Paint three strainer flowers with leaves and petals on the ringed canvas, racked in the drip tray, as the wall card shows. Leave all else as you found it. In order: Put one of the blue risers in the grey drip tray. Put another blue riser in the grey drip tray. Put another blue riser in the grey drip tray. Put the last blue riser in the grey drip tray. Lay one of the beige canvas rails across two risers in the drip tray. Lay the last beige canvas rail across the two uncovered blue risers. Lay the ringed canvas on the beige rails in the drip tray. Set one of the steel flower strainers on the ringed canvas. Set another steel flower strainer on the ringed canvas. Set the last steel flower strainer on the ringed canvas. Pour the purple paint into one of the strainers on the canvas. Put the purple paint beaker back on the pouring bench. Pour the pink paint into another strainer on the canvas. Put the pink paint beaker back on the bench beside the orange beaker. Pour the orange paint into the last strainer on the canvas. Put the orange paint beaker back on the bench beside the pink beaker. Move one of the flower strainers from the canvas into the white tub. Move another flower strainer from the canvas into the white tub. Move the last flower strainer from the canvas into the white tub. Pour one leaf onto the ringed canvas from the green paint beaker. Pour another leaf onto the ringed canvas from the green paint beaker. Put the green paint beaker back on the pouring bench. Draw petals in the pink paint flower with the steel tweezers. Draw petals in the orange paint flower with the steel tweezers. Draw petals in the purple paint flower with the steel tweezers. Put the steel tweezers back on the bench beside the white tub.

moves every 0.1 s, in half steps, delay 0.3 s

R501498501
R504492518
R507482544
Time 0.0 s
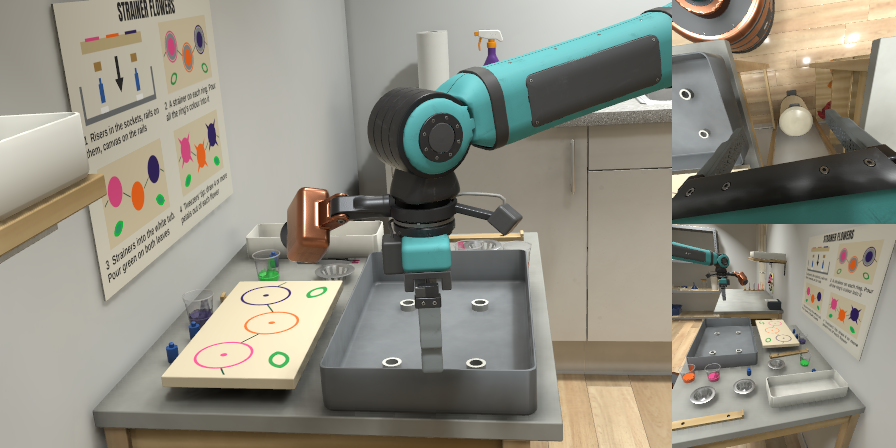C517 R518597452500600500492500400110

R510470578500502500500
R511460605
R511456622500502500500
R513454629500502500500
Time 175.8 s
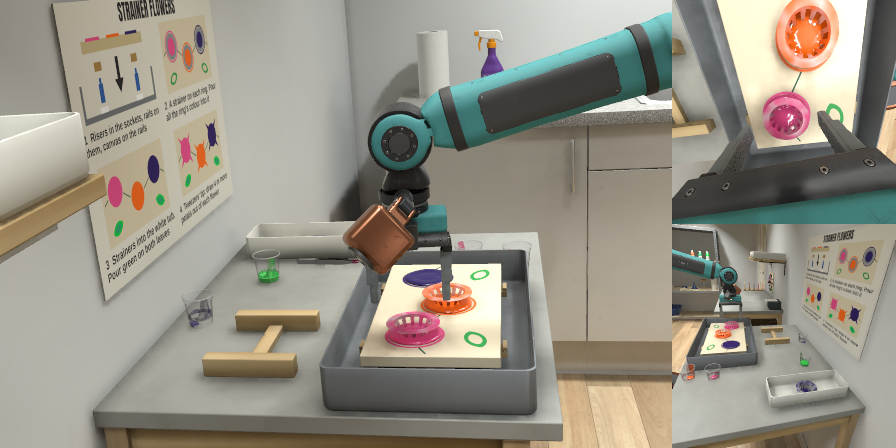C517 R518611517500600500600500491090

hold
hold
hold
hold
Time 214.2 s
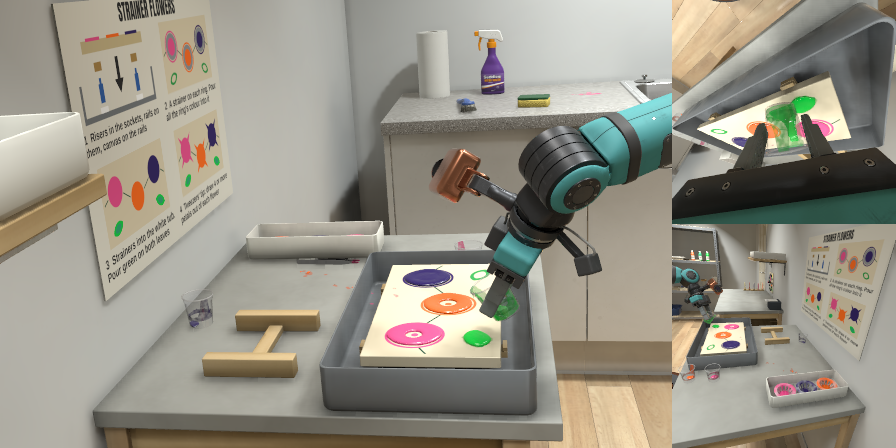C517 R546610515469586540449521416047

R526498613501492501500
R524498612503492500500
R524498612503492500500
R521498612503492500500
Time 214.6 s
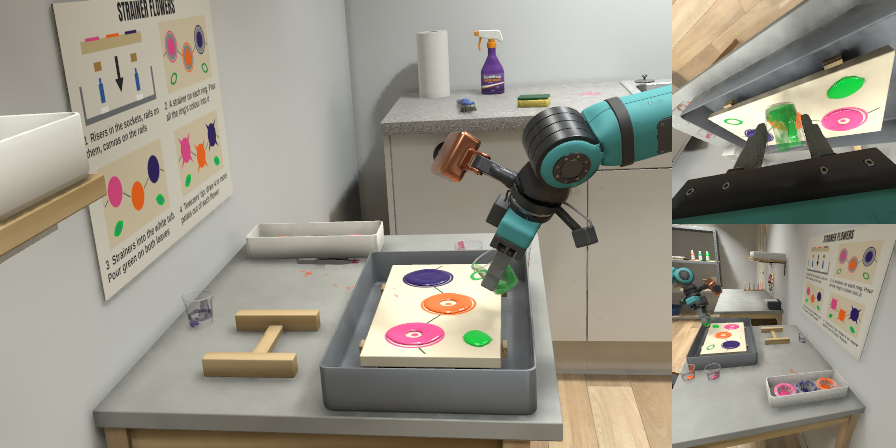C517 R550609534467587538454520413047

R523498613501492501500
R523500613501492501500
R524500617501490501500
R523510605503492494500
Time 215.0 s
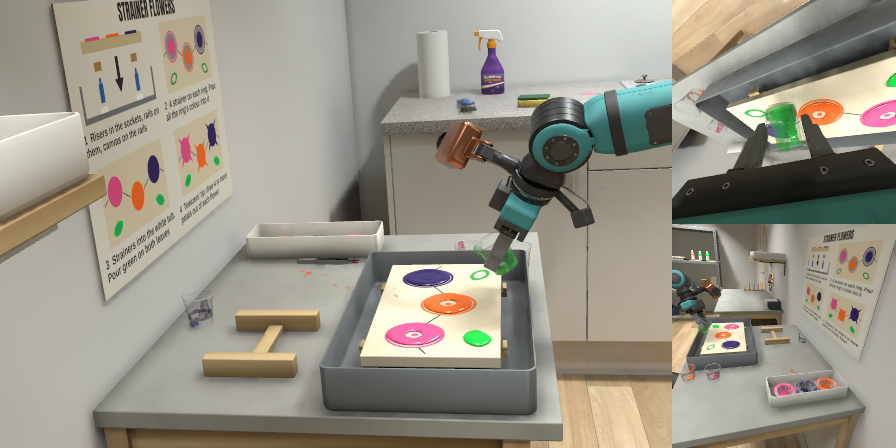C517 R554609553465587536459521411047

R517528574503494483500
R511538537501498467500
R508532514500500452500
R507516504500500441500
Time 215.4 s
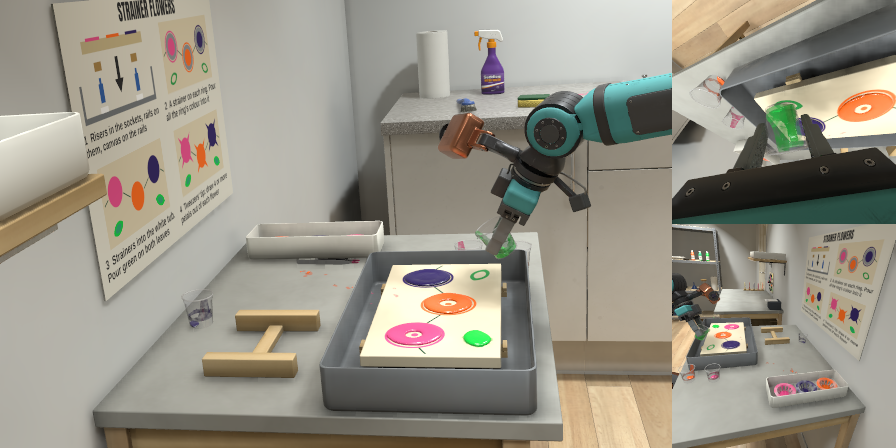C517 R557610570466587535464522409047

R506506503501500436500
R504502501501500434500
R503500500500500435500
R501496499500500435500
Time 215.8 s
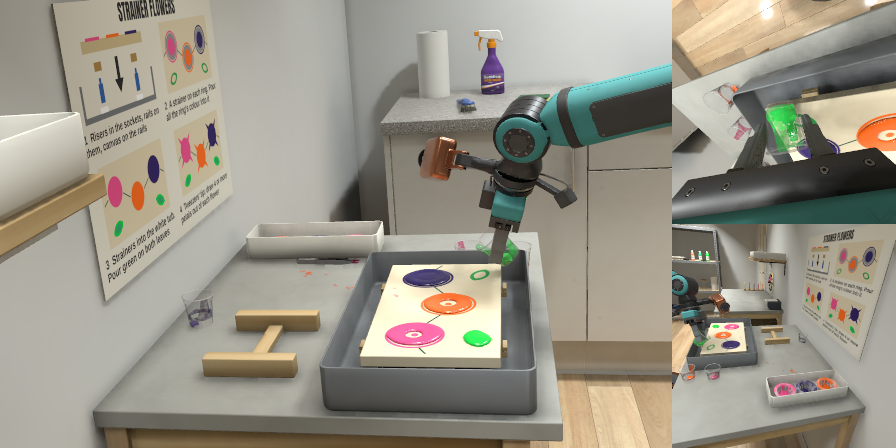C517 R558615572494594535473532409047

R499492499500500435500
R499486499501502436500
R496476499501502436500
R496466499500502441500
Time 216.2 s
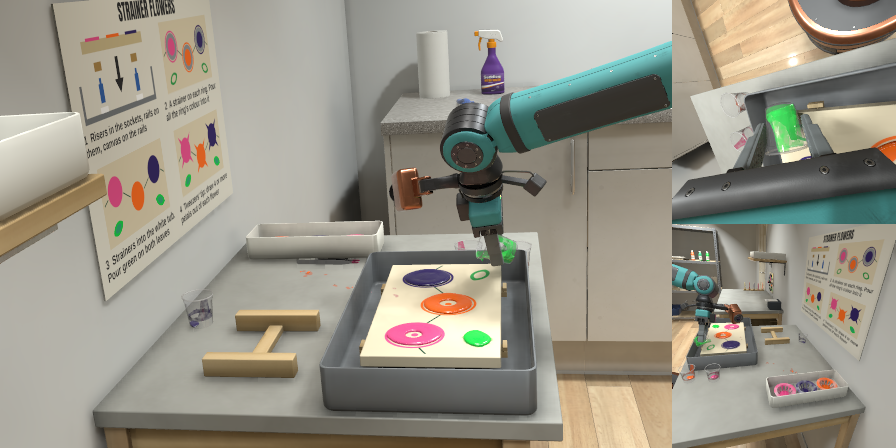C517 R559615572530589535487540409047

R496458499500500446500
R494460497500500460500
R493470490501500473500
R492478486500500483500
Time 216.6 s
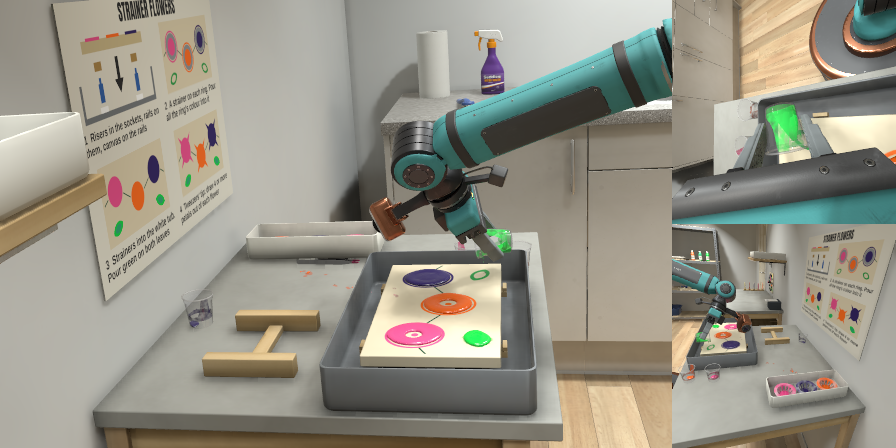C517 R557610572559573535502542409047

R493484484500500489500
R496486490499500490500
R499486496500500492500
R501488501501500490500
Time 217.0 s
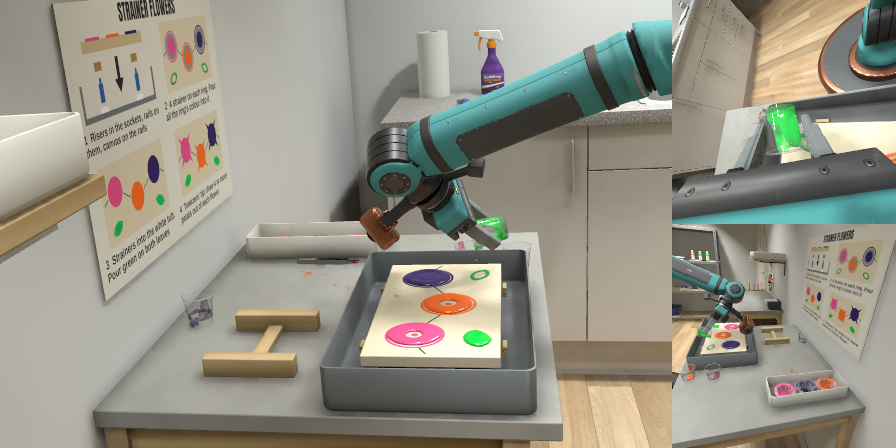C517 R556606571568564535508542409047

R504488507501500490500
R506488511500500489500
R508486514499500490500
R510486516499500490500
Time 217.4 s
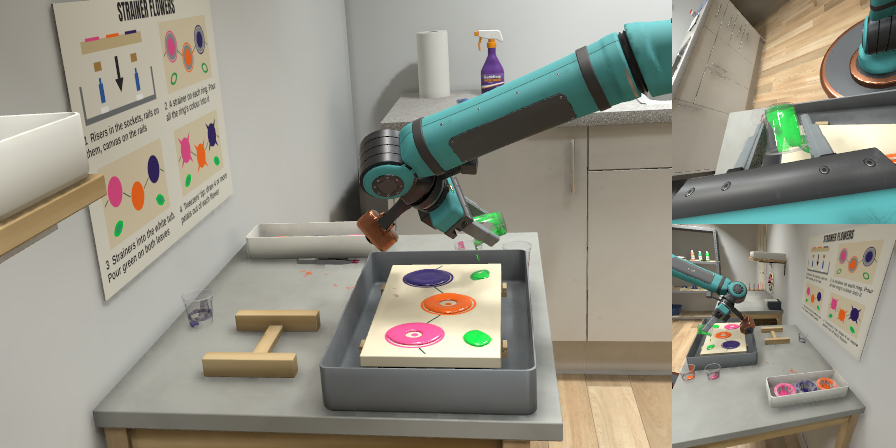C517 R556604571572560535510541410047

R510486516500500492500
R508488514501500493500
hold
R504496501500500497500
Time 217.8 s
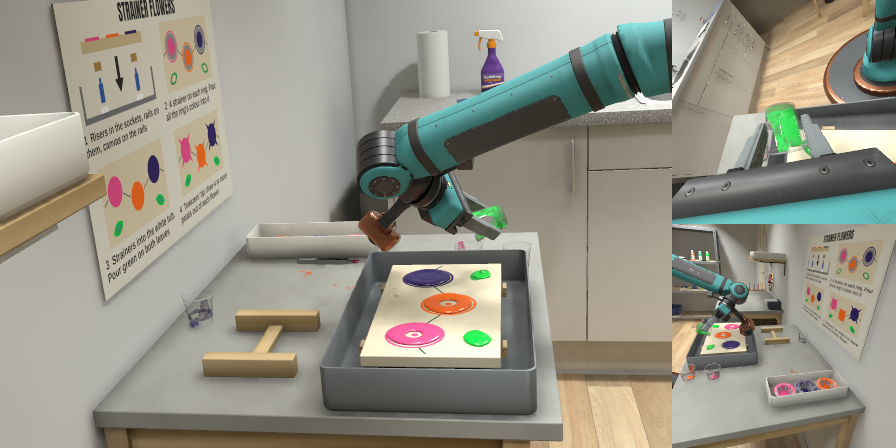C517 R557602573575556535512540409047

R501498496
R497498492
R494498486
R492498483
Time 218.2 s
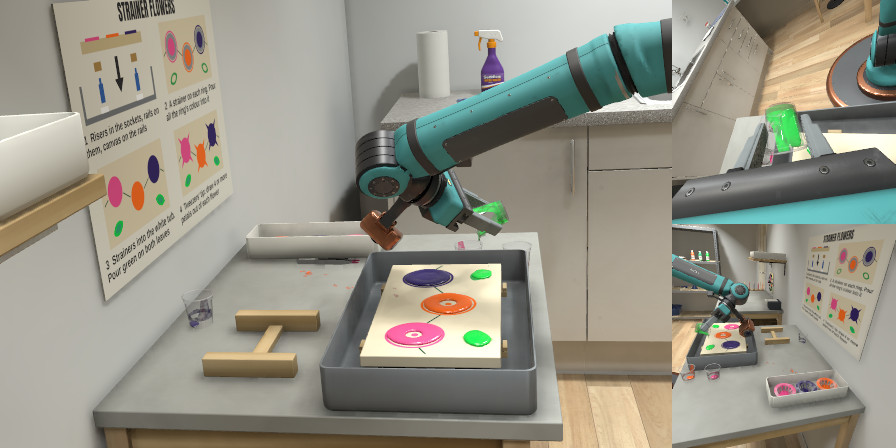C517 R557601574577554535513540409047

R493498482
R492498483
R494498486
R496498490
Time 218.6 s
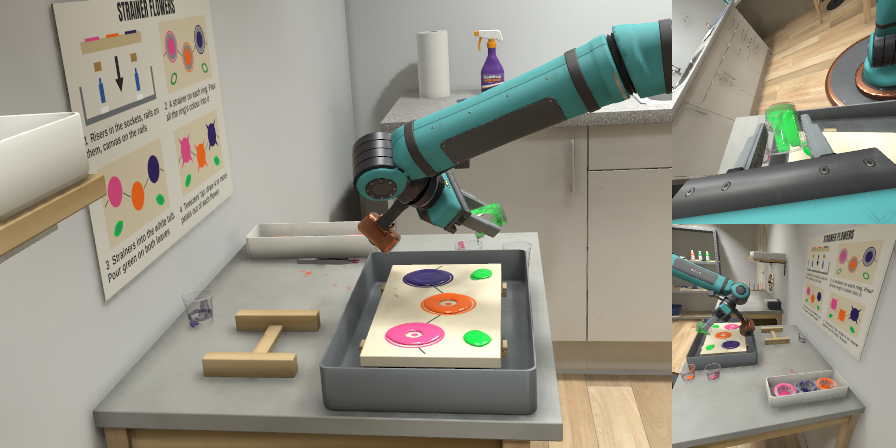C517 R556601572577554535513540409047

hold
R503498500
R507498507
R510498510
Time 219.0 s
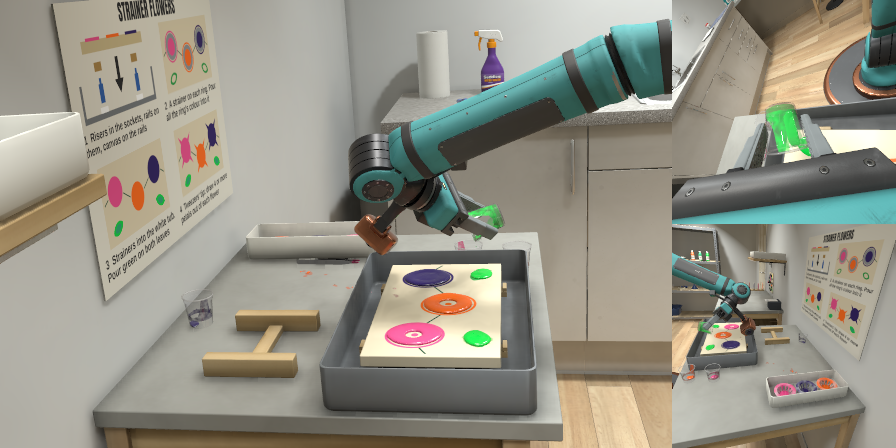C517 R555601570577554535513540409047

R510496513
R508496511
R504498504
hold
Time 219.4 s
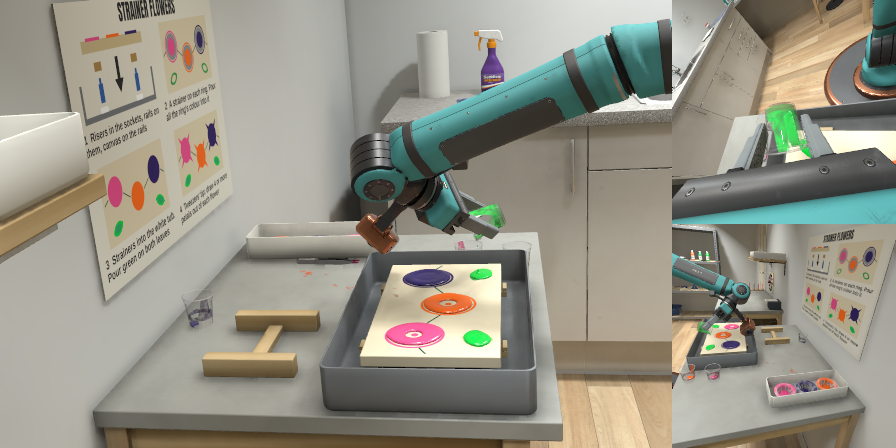C517 R556601572577554535513540409047

hold
hold
hold
hold
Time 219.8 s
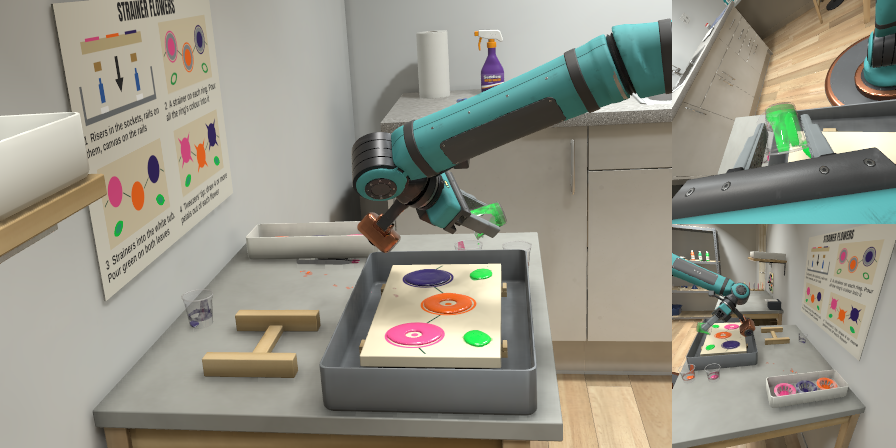C517 R556601572577554535513540409047

hold
hold
hold
hold
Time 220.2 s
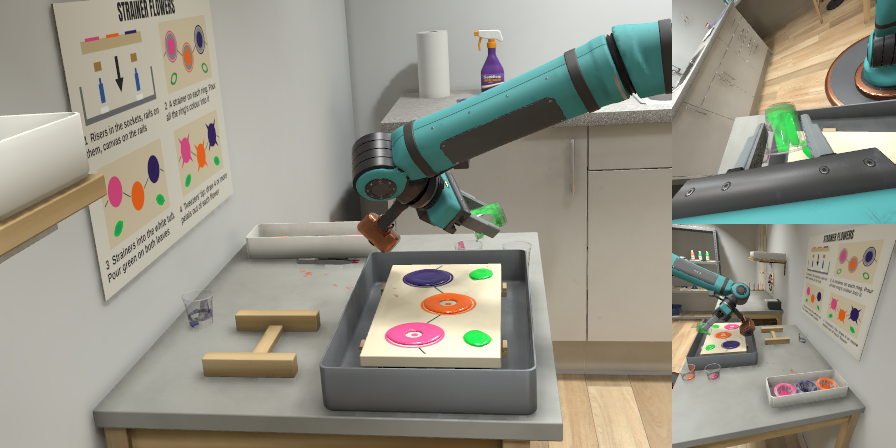C517 R556601572577554535513540409047

hold
R506520497501500518500
R510544499500500540500
R516564499500500565500
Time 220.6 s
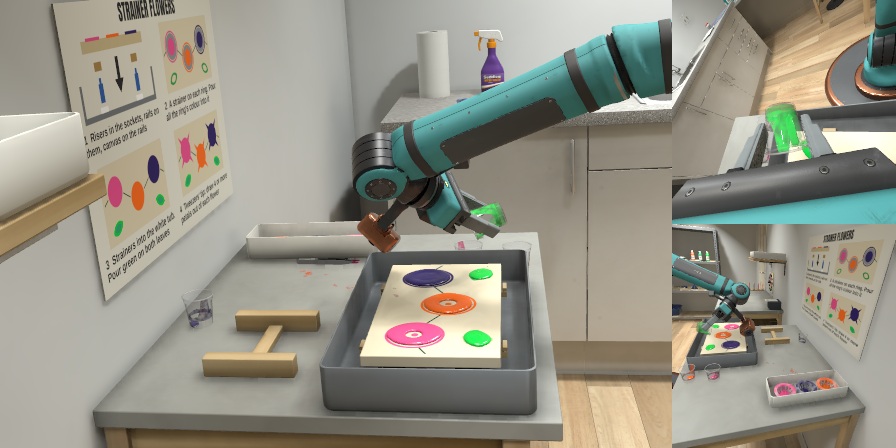C517 R556601572577554535513540409047

R516568499499500583500
R513554499500500596500
R508532497499500603500
R503510497499500606500
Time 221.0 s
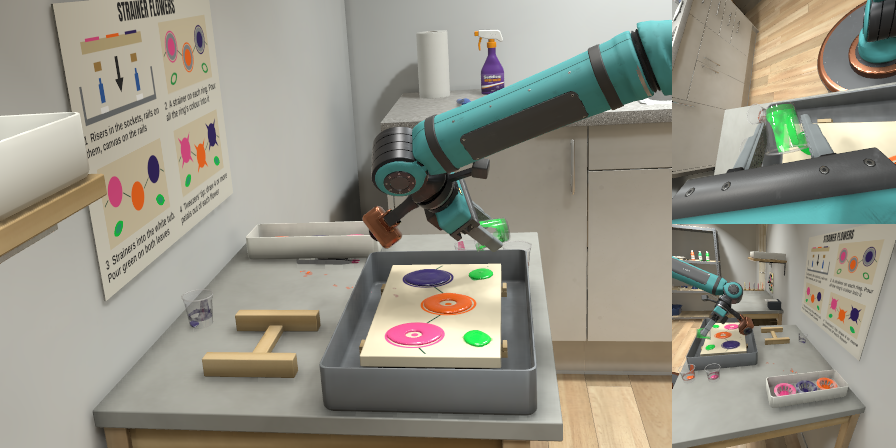C517 R558611572557575535500542409047

R497496497500500605500
R493478499500500602500
R489460500501500595500
R477434511503502568500
